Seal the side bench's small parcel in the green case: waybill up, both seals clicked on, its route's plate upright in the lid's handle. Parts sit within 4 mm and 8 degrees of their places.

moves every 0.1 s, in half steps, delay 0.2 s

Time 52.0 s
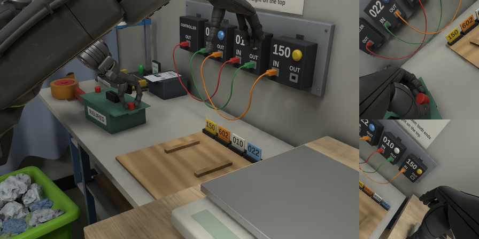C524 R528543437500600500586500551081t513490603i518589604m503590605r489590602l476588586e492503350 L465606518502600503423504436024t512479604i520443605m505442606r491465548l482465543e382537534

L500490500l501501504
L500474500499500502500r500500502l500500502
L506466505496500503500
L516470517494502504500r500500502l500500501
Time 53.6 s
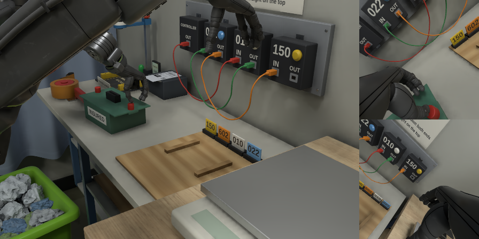C524 R527543436500600500586500551081t513490603i518589604m503590605r489590602l476588586e492503350 L469603522500600500422500437025t512478604i520441605m505441606r492466555l482467550e384535534

L497512501t502507501i500497500m500497499
L497498496t502507502
L488492488t502508502
L475492477t503508502
L469496472t502507501
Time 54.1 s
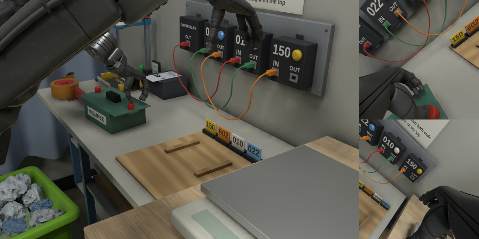C524 R528543437500600500586500551081t513490603i518589604m503590605r489590602l476588586e492503350 L470603522499600499422499437029t512480604i520439605m505439605r492466555l482467550e384535534

L472502475t500502500
L485514486t499497499
L494522495t499492499i500503500m500502500
L500520500t499488499i500508500m500507500
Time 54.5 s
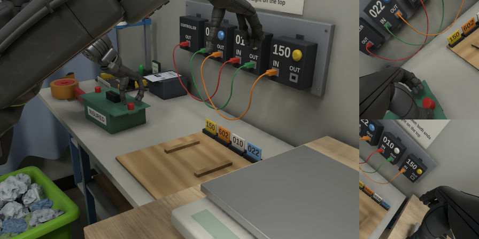C524 R527543437500600500586500551081t513490603i518589604m503590605r489590602l476588586e492503350 L465602518500600500422500437036t514487605i520438605m505438605r492466555l482467550e381536534

L500512500t499487499i500512500m500511500
L498500499t500492500i500508500
L497494496t500497499i499501499m500500499
Lt501492497i499501498m500500498r500500498l500500498e505490498
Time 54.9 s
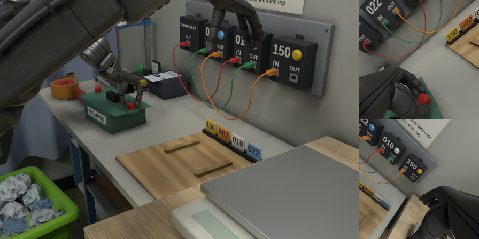C524 R528543437500600500586500551081t513490603i518589604m503590605r489590602l476588586e492503350 L465606518500600500422500437016t512475605i520448606m505447605r492466555l482467550e381537534

Lt501487495i499504497m500503497
Lt501488496i499505498r500500497
L500496500i499506499m500505499l501500498
Lr500500498
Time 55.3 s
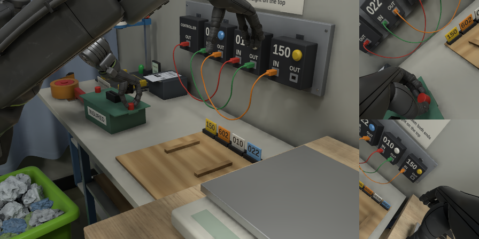C524 R528543437500600500586500551081t513490603i518589604m503590605r489590602l476588586e492503350 L465605518500600500422500437014t513473604i520447604m505446604r492466553l482467548e382536534

Lr500500498l501500498
Lt501488496r500500498l500500498
Lr500500498
L498496499
L498494499r500499498l500499498
hold
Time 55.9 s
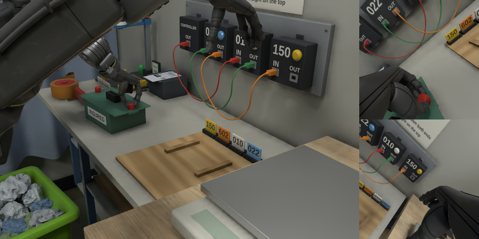C524 R528543437500600500586500551081t513490603i518589604m503590605r489590602l476588586e492503350 L465605518500600500422500437013t513474604i519448605m505447604r492467550l482467545e382535534

hold
hold
Lr500499499l500499499
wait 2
L498498499t500493498i500503499m500503499
L498502499t500499500i500501500m500501500r500501501l500501500
Lt500501500i500499500m500499500
Lt500501500i500498500m500498500
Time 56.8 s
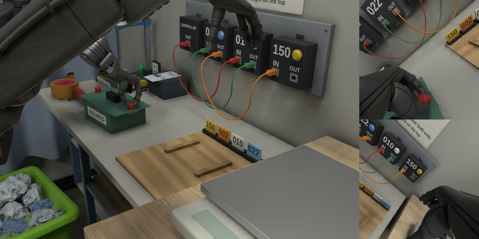C524 R528543437500600500586500551081t513490603i518589604m503590605r489590602l476588586e492503350 L465605518500600500422500437014t513474604i520448605m505447604r492465547l482465542e381536534

Lt500502500i500497500m500497500
Lt500502500i500497500m500497500
Lt500505500i500495500m500496500r500500502l500500502
Lt500505500i500495500m500496500r500501503l500501503
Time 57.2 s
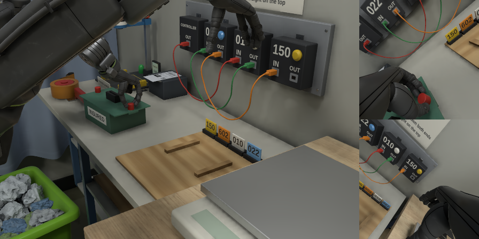C524 R528543437500600500586500551081t513490603i518589604m503590605r489590602l476588586e492503350 L465605518500600500422500437020t512477604i520445605m505444604r492466548l481466543e381536534

Lr500501503l501501505
L501496498t500496500i500502500m500502501r500500506l501501506
L504478495i500504500
L514460493t500495500i500504500m500504500
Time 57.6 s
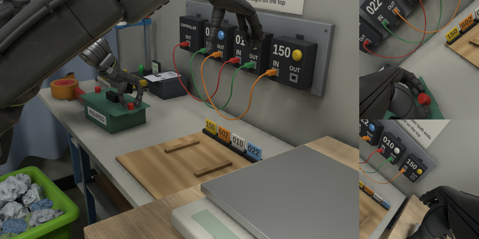C524 R528543437500600500586500551081t513490603i518589604m503590605r489590602l476588586e492503350 L465605518500600500422500437027t512480604i520441605m505441605r492467552l482467548e382536534

L542446482t500499500m500502500
L573446473t500496499m500502499r500500499l500500499
L604456463501502498500t500499500i500501500m500502500r499500500l500500499e607466476
L621470456501506498500t500498500e623470466
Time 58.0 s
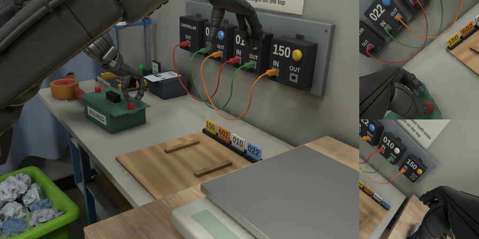C524 R527543437500600500586500551081t513490603i518589604m503590605r489590602l476588586e492503350 L471598516500600500422500437018t513475604i520444605m505444605r492466555l482467550e387532533

L629484453502508496500t501493498i499504499m500504499r500499499l500500499
L630494451502510496500t500501500i499500500m501500500r500499500l500500501
L630502451503510495500t500496499i500502499m500502499r500500499l501500500
L627508452503510495500t499504502i501500501m500499501r500500501l500500501
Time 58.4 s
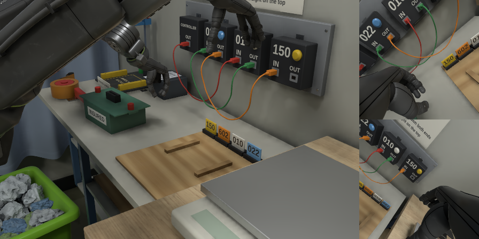C524 R528543437500600500586500551081t513490603i518589604m503590605r489590602l476588586e492503350 L492594509500600501420501440011t513471603i519447605m505447604r492466555l482467549e407528527

L627516452503508495500t500499500i501500500m500501500e612524434
L626524454503508495500t500503501i500499501m500499501r500500501e609532426
L625536456503506495500e603544419
L617546459e594556414
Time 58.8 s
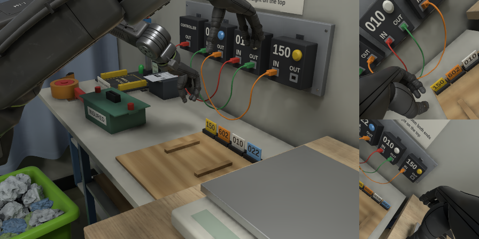C524 R528543437500600500586500551081t513490603i518589604m503590605r489590602l476588586e492503350 L514597501502600502417503444013t513472604i520447605m505447605r492466556l482467550e426532516

L591554468502502496500
L560556477502502496500t500501500
L529540490
L510522498
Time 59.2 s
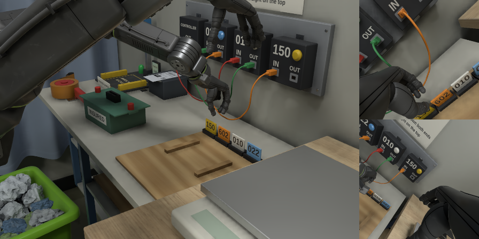C524 R528543437500600500586500551081t513490603i518589604m503590605r489590602l476588586e492503350 L531605494503600502416504446016t513474605i520446606m505447605r492466556l482467550e440541503

hold
hold
hold
hold
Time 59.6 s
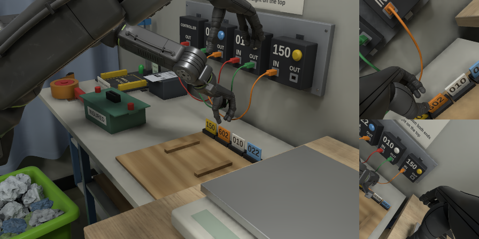C524 R528543437500600500586500551081t513490603i518589604m503590605r489590602l476588586e492503350 L533608494504600503416505446016t513475605i520446606m505447605r492466556l482467550e441543501

hold
hold
L496498503
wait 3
L496514500
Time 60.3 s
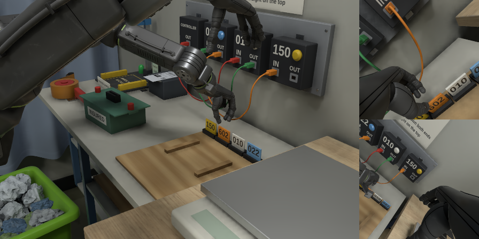C524 R528543437500600500586500551081t513490603i518589604m503590605r489590602l476588586e492503350 L533608494504600503416505446016t513475605i520446606m505447605r492466556l482467550e441543501

L496530500t500497500i500504500m500503500
L496542500t500495500i500506500m500505500
L496542498t500495500i500506500m500506500
L496530498t500495500i500506500m500506500
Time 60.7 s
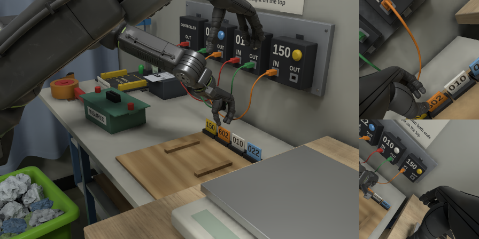C524 R528543437500600500586500551081t513490603i518589604m503590605r489590602l476588586e492503350 L533612494504600503416505446011t513473605i520449606m505449606r492466556l482467550e441545501

L496516498t500495500i500506500m500506500
L496506500t500495500i500506500m500505500
Lt500497499i500503499m500502499
Lt501491496i499505497m500504497r500500498l501500499
